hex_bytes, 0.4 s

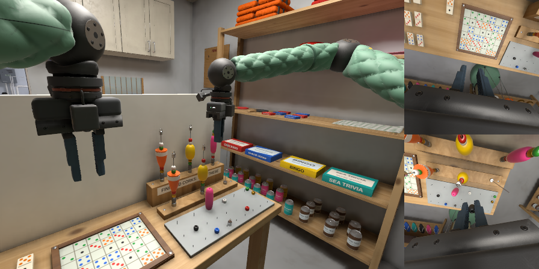R 60 168 620, 0 100 0, 46 0 89, 13. L -189 144 299, 0 100 0, 77 0 63, 24. Camera 401, 1 25 97, 100 -3 0

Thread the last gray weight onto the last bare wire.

81DA7B7407EB80DB88FFF800800800800800800C79
